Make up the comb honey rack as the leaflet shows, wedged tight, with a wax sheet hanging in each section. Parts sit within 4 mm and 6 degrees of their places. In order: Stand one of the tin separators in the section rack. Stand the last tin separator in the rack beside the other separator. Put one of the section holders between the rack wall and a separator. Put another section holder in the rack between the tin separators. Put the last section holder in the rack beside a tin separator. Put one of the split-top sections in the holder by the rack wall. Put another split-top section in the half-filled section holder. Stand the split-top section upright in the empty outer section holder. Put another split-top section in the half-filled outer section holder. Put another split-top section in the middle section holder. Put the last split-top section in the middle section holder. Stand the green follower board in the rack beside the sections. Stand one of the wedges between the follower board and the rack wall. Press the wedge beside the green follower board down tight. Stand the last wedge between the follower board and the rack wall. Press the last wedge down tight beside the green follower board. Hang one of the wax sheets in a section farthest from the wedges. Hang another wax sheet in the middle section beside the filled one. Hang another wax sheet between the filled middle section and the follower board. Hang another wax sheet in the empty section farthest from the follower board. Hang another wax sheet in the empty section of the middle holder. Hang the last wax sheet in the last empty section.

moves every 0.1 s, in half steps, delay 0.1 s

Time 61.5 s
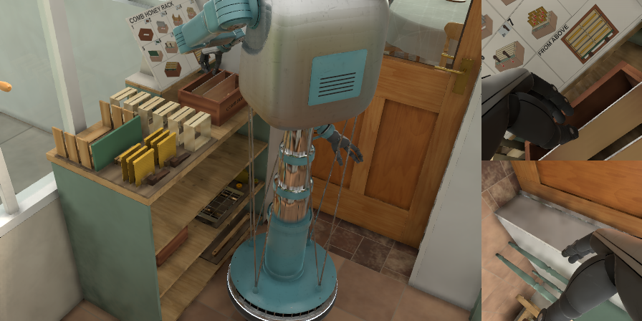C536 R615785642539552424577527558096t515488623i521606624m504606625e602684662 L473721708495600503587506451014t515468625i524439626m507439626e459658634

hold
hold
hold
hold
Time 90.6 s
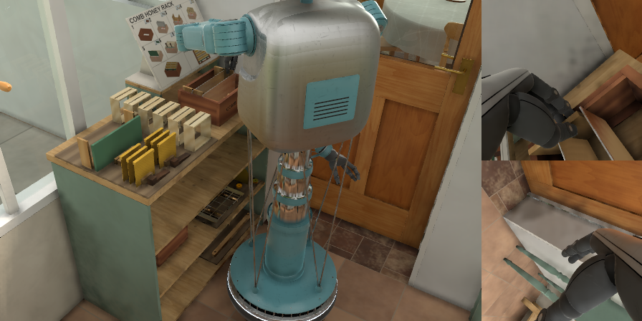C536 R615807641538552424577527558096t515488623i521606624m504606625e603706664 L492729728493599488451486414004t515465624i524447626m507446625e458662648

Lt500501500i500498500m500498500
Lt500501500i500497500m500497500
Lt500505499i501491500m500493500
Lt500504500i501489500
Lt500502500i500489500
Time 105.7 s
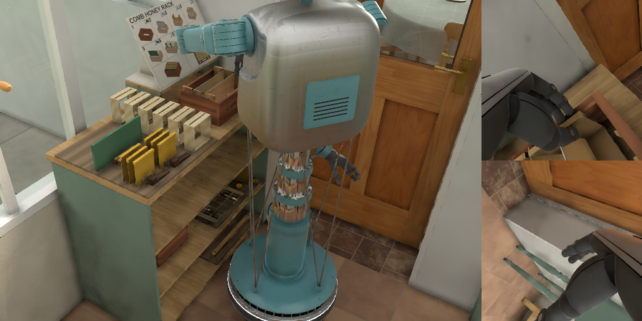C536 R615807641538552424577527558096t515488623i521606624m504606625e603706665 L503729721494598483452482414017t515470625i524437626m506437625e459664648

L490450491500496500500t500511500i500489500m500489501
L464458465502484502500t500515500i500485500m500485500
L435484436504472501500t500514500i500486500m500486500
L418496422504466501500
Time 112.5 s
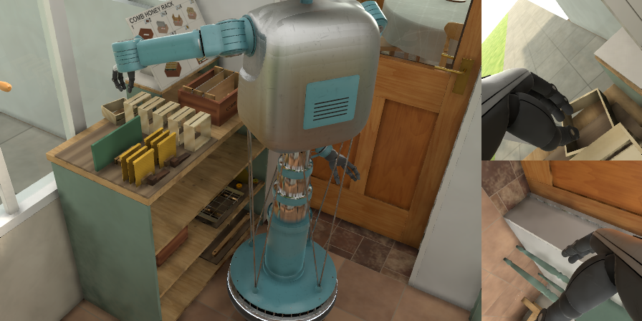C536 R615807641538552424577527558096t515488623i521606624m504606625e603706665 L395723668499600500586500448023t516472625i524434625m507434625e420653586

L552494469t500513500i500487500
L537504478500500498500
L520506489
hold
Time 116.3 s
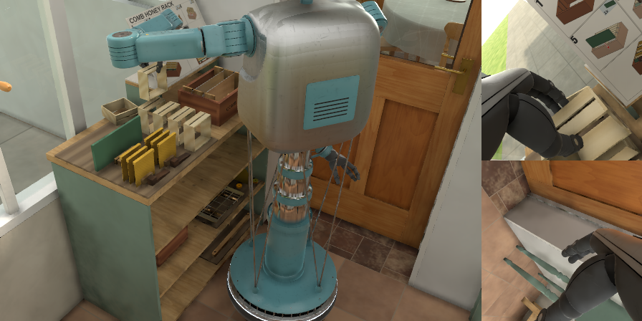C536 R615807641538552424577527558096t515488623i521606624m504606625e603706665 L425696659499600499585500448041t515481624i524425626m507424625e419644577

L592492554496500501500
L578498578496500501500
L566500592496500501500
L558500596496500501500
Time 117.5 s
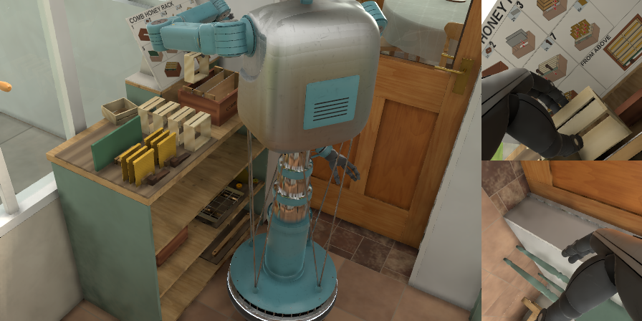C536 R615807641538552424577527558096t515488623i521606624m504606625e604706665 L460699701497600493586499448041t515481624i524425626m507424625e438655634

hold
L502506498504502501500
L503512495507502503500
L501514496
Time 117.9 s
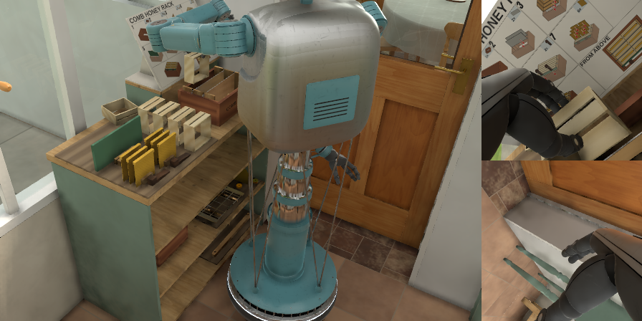C536 R615807641538552424577527558096t515488623i521606624m504606625e604706665 L460700701496600495585501448041t515481624i524425626m507424625e437656634

L500514498
L500514500
L500512500
L504510497
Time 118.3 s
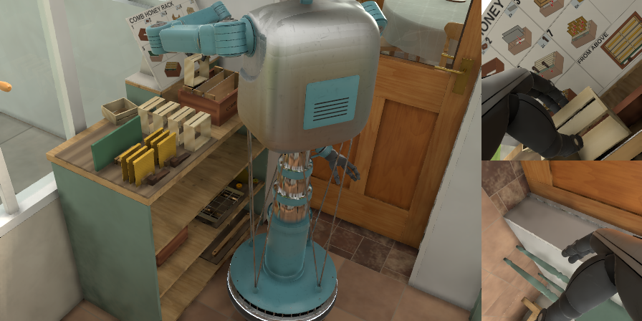C536 R615807641538552424577527558096t515488623i521606624m504606625e604706665 L460703701495600496585502448041t515481624i524425626m507424625e437658633

L505508495
L503510493502500500500
L497514492504500499500
L493514493504500497500
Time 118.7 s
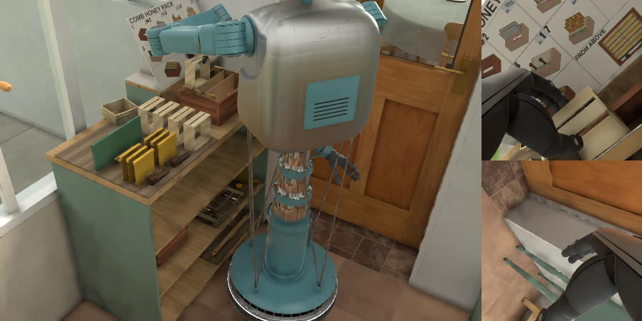C536 R615807641538552424577527558096t515488623i521606624m504606625e604706665 L461705700496600497585502448041t515481624i524425626m507424625e437659632

L493510493504500497500
L497506494
Lt502489499m499505499
hold
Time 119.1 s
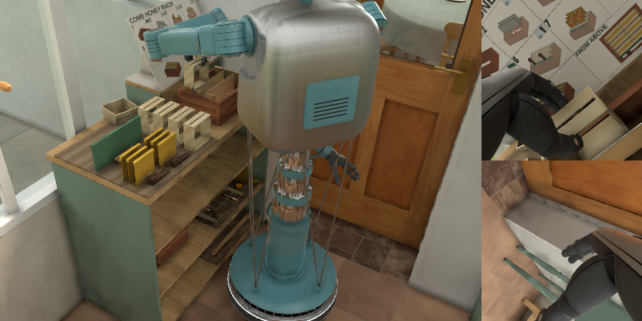C536 R615807641538552424577527558096t515488623i521606624m504606625e604706665 L460707699497600499585502448041t515481624i524425626m507424625e436660629

hold
L498520500502498500500e499502496
L498542498
L495556497502498498500
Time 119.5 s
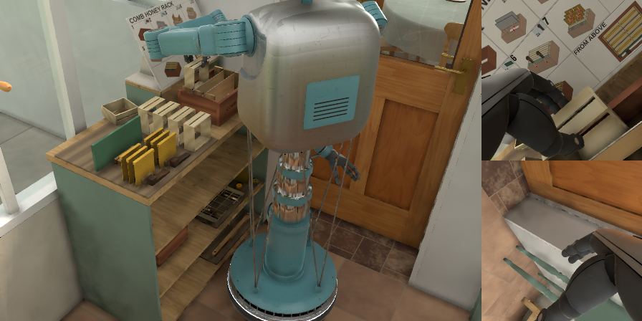C536 R615807641538552424577527558096t515488623i521606624m504606625e603706665 L460710699497600500586502448041t516481625i524424626m506424625e436660629

L497560494504500497500
L495558497
L497552496502498500500
L500540498502498500500
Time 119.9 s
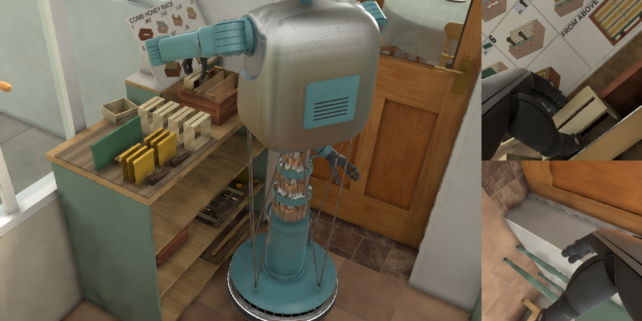C536 R615807641538552424577527558096t515488623i521606624m504606625e603706665 L459722698498600501586502449041t516481625i524424626m506424625e436666627

L500526500t500492499i500504499m500504499
L500512500t500497500i500501500m500501500
Lt500501500i500499500m500499500
Lt500501500i500498500m500499500
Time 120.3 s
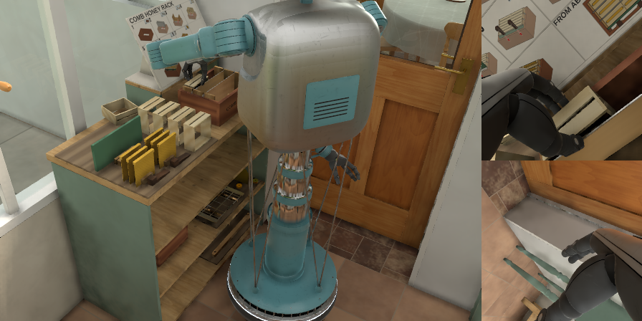C536 R615807641538552424577527558096t515488623i521606624m504606625e603706665 L459727698498600502586502449043t516482625i524424626m506424626e437669626

Lt500502500i500498500m500498500
Lt500502500i500497500m500497500
Lt500505500i500495500m500495500
Li500497500m500497500
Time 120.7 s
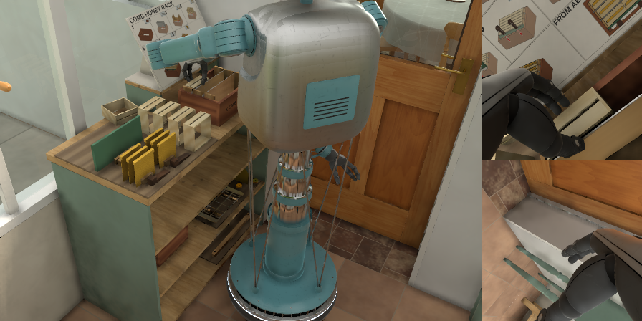C536 R615807641538552424577527558096t515488623i521606624m504606625e603706665 L459727698498600502586502449048t516484625i524421626m506421626e437669626

hold
L500502500
Lt500500499
L500500500
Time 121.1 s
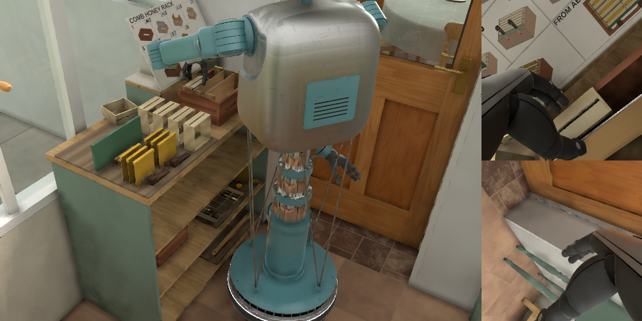C536 R615807641538552424577527558096t515488623i521606624m504606625e603706665 L459727698498600502586502449054t516488625i524419626m506419626e437669626

hold
hold
L500476500t499501500e492484503
L497452496e486472502
L483438483
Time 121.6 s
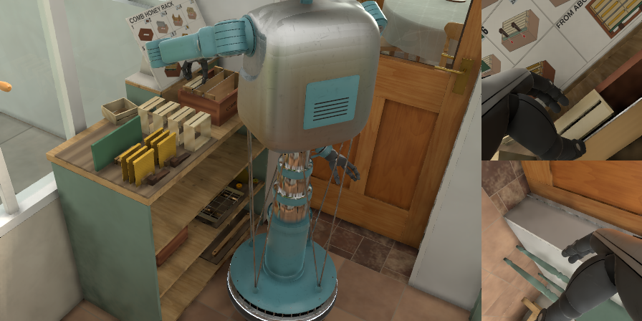C536 R615807641538552424577527558096t515488623i521606624m504606625e603706665 L459724698498600502586503449054t515488624i524419626m506419626e437668626

L466438463
L450454443498500498500
L438472431
L433480426498502498500
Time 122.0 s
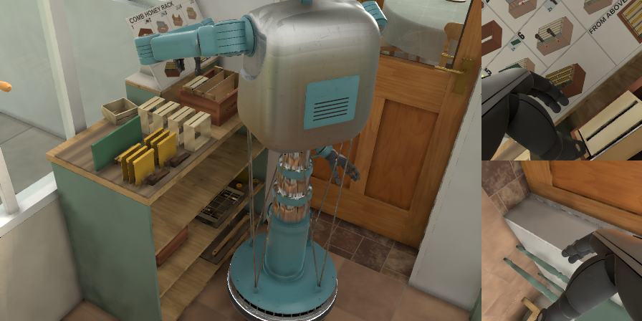C536 R615807641538552424577527558096t515488623i521606624m504606625e603706665 L451713688499600502586502449054t515488624i524419626m506419626e430661619

L431482424
L431482424e468460406
L433486424
L433496426498500498500
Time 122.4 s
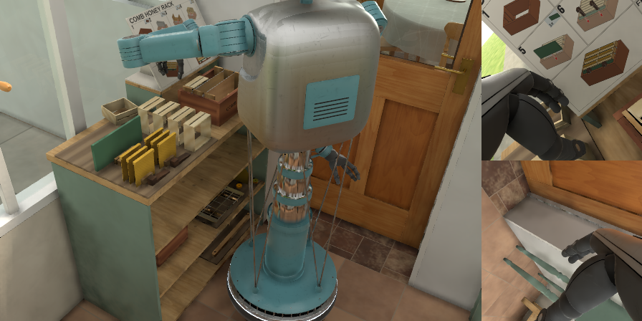C536 R615807641539552424577527558096t515488623i521606624m504606625e603706665 L436709672499600501586501448054t515488624i524419626m506419626e421655598

L435514428
L441538435
L450558445498502500500
L468560463
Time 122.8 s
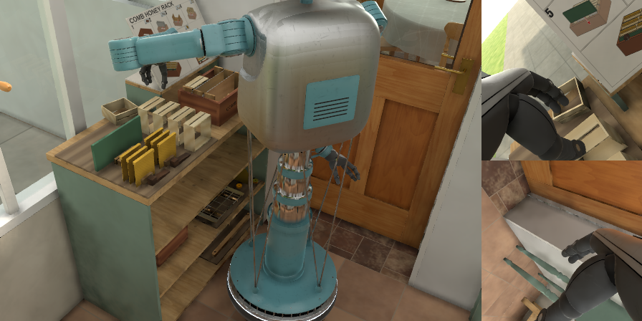C536 R615807641538552424577527558096t515488623i521606624m504606625e603706665 L423714657500600500585500448054t515488624i524419626m506419626e419649579

L480550479
L492528491
hold
hold
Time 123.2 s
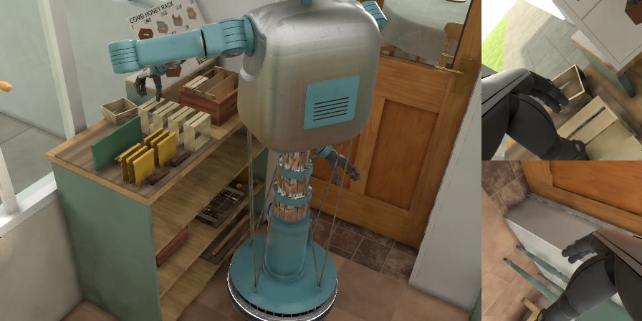C536 R615807641538552424577527558096t515488623i521606624m504606625e603706665 L420722653500600500585500447054t515488624i524419626m506419626e420649574

L500500500
L500502500
L502516500500498498500
L504528499
L502534500
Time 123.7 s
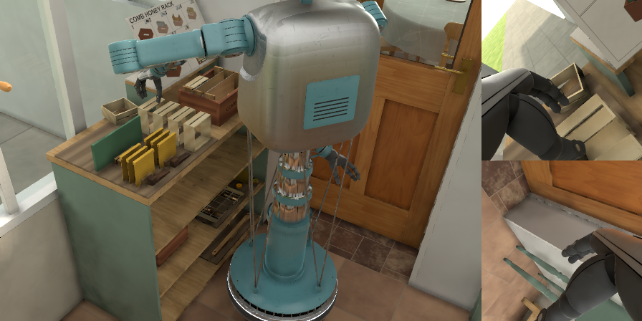C536 R615807641538552424577527558096t515488623i521606624m504606625e603706665 L420725653501600500586499448054t515488624i524419626m506419626e420649574

L500532500
L500518500
hold
hold
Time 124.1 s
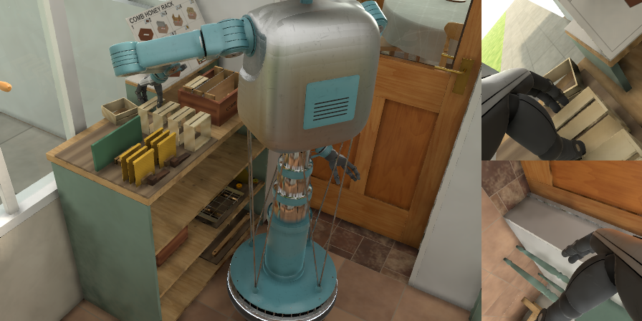C536 R615807641538552424577527558096t515488623i521606624m504606625e603706665 L420730653501600500586499448054t515488624i524419626m506419626e420652576

Lt500497500i500503499m500503499
Lt500495500i500505499m500506499
Lt500495500i500505500m500505500
Lt500496500i500505500m500505500
Lt500496500i500505500m500505500
Lt500501500i500505500m501500500
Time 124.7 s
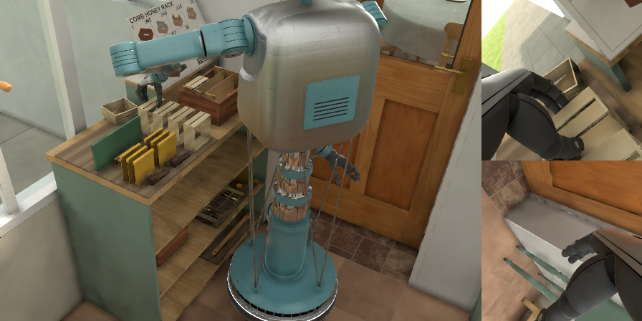C536 R615807641538552424577527558096t515488623i521606624m504606625e603706665 L420730653501600500586499448044t515484624i524424625m506424625e420652576

Lt500497500i499501500m500501500
Lt501492499i499501500m500502499
Lt501487498i499503499m499505498
Lt501489499m500504499
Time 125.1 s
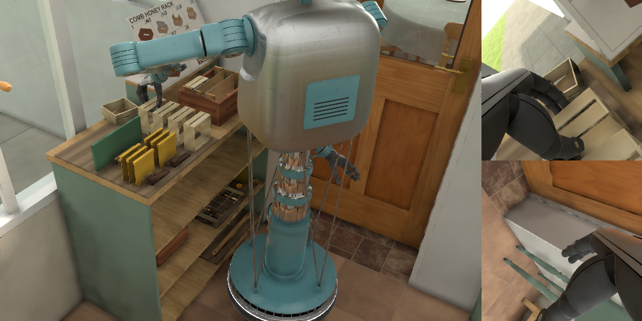C536 R615807641538552424577527558096t515488623i521606624m504606625e603706665 L420730653501600500586499448043t515484624i524426625m507425625e420652576

Lt501489499i500506499m500506499
hold
L500496500
L500478500t500489498
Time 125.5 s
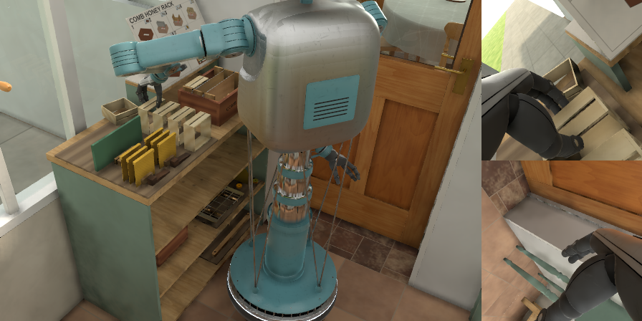C536 R615807641538552424577527558096t515488623i521606624m504606625e603706665 L420730653501600500586499448041t515482624i524426625m507426625e420652576

L500454500
L500428500
L500408500
L502396500
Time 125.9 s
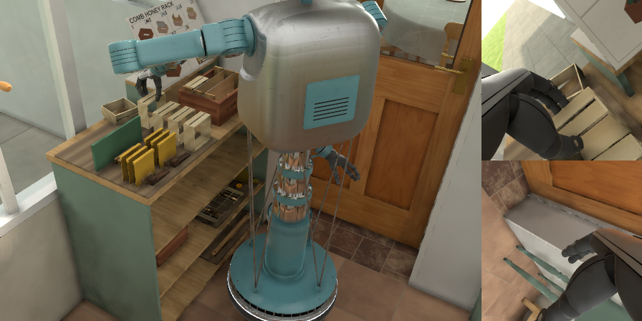C536 R615807641538552424577527558096t515488623i521606624m504606625e603706665 L420721653501600500586499448041t515482624i524426625m507426625e420648574

L502392502
L508396511
L518406523
L539438550498500500500e491506570
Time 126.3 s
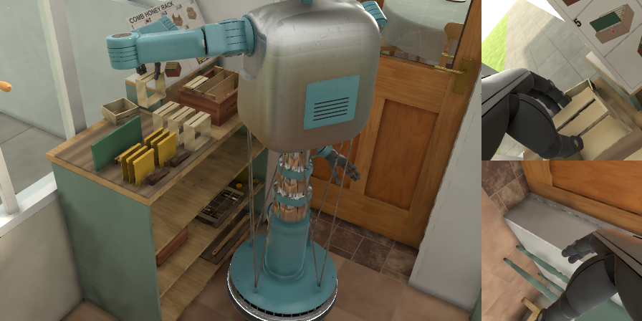C536 R615807641538552424577527558096t515488623i521606624m504606625e603706665 L421698654501600500586499448041t515482624i524426625m507426625e420643571

L557472576e494518610
L565492589496500503500e501524628
L567498588e513524628
L569500588498500502500e522520622
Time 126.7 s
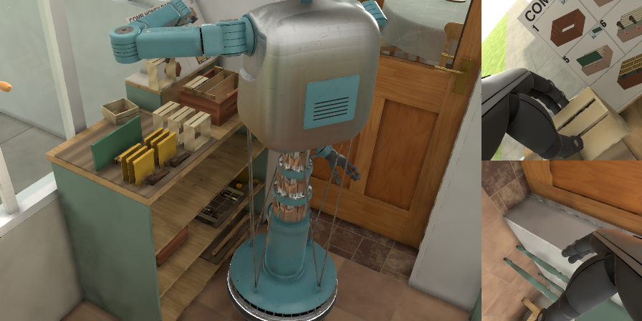C536 R615807641538552424577527558096t515488623i521606624m504606625e603706664 L431689668500600498586499448041t515482624i524426625m507426625e419646590

L569500588498500502500
L567500588496500503500
L567500586
L567500586498500502500
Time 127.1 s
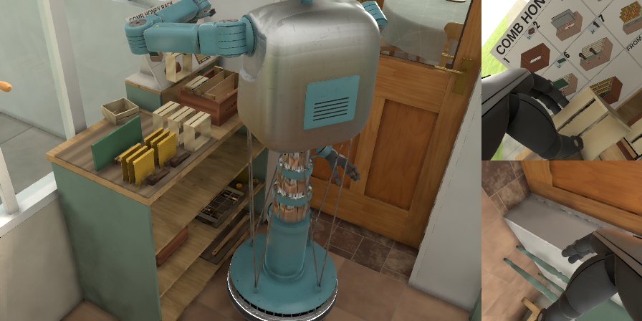C536 R615807641538552424577527558096t515488623i521606624m504606625e603706665 L446689687498600496586499449041t515482624i524426625m507426625e425649617

L567500586498500502500
L569502588e572492590
L567504588498500502500
L564518583
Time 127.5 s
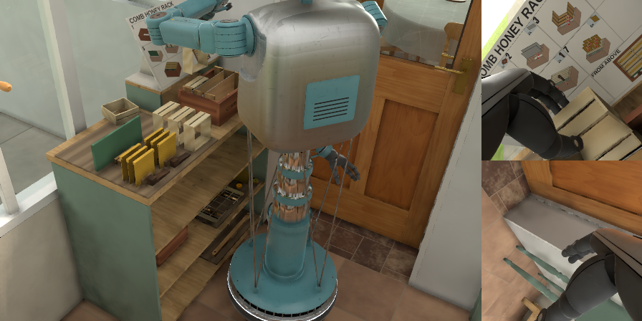C536 R615807641538552424577527558096t515488623i521606624m504606625e603706665 L460690705497600493586499449041t515482624i524426625m507426625e439650637

L559534575
L544542556500502500500
L526542536
L511528516
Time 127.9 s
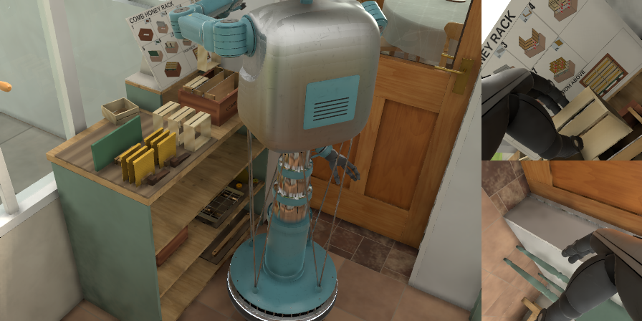C536 R615807641538552424577527558096t515488623i521606624m504606625e603706665 L473695721496600492586499449041t515482624i524426625m507426625e456651650

hold
hold
hold
L498506502496500503500
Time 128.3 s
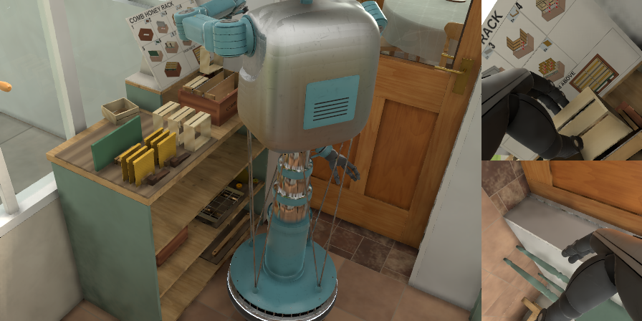C536 R615807641538552424577527558096t515488623i521606624m504606625e603706665 L474699723496600492586499448041t515482624i524426625m507426625e458652651

L497512505494500503500
L499512504496500503500
L498512502
L501510504
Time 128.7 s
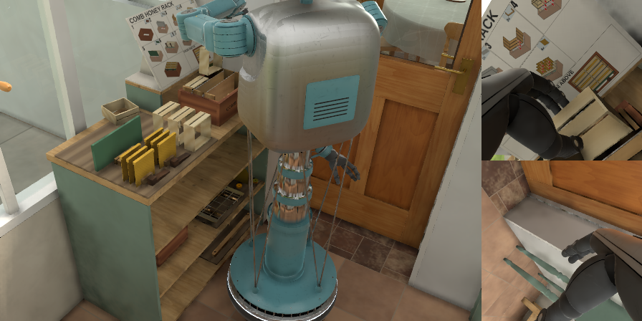C536 R615807641538552424577527558096t515488623i521606624m504606625e603706665 L474701724495599490586499449041t515482624i524426625m507426625e460653652

L503508506
L505508505
L504508501
L504506497
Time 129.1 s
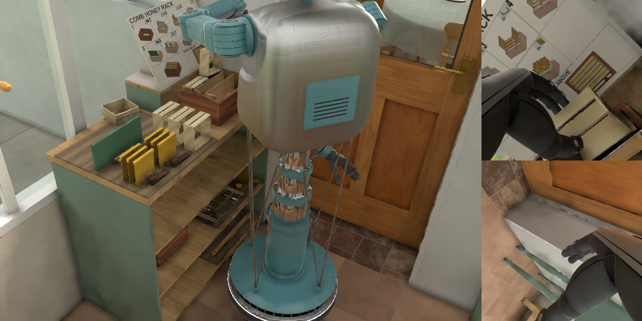C536 R615807641538552424577527558096t515488623i521606624m504606625e603706665 L474703725495599490586499448041t515482624i524426625m507426625e461653653

L503506495
L501510494504500497500
L497514492
L495514493506500497500
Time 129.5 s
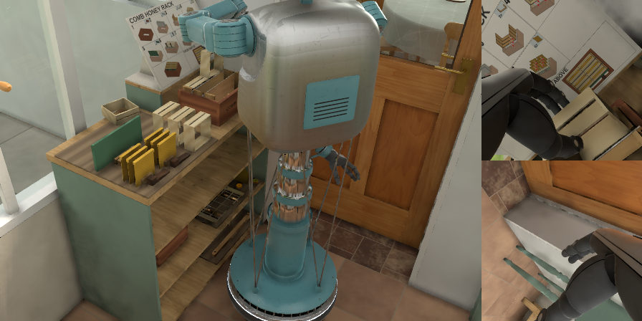C536 R615807641538552424577527558096t515488623i521606624m504606625e603706665 L475704724495599491586499448041t515482624i524426625m507426625e461655652

L495512495506500497500e482502489
L495508495504500497500
hold
L500500500
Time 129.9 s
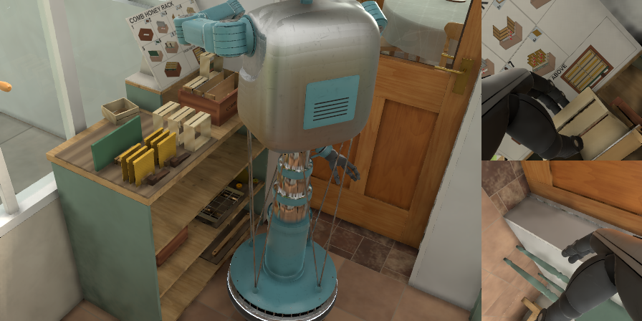C536 R615807641538552424577527558096t515488623i521606624m504606625e603706665 L474707723497600494586499448041t515482624i524426625m507426625e458656650

hold
L500502500
L500522498502500500500
L499544496
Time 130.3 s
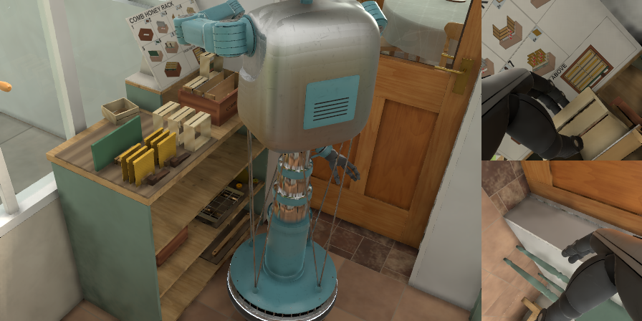C536 R615807641538552424577527558096t515488623i521606624m504606625e603706665 L474707723497600494586499448041t515482624i524426625m507426625e457656650

L499556494504500499500
L499560496506500499500
L497558496506500499500
L499554496
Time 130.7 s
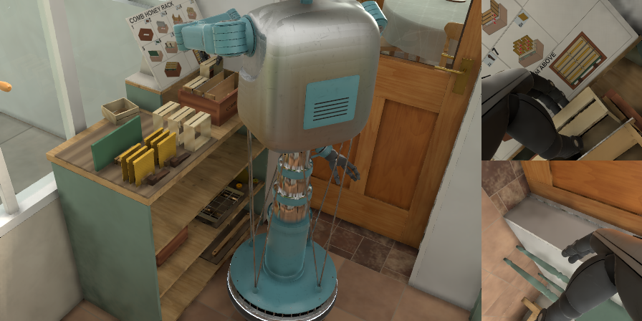C536 R615807641538552424577527558096t515488623i521606624m504606625e603706665 L474718722498600497586500448041t515482624i524426625m507426625e458662648

L499542496502500500500
L502528498t501492499i499504500m500504499
L500514500t500497500i500501500m500501500
Lt500501500i500499500m500499500
